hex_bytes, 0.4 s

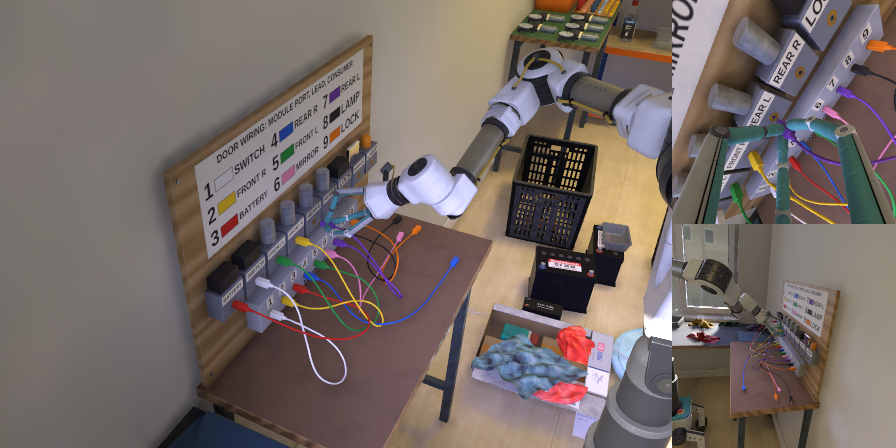R -15 817 1160, -69 63 36, 56 78 -29, 6, tips 0 -6 196, 11 4 199, -10 4 199. Base. Camera 1025, 0 58 82, 100 0 0

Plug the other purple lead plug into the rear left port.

8017AE873800800800E78800800800800800800800800800800800800
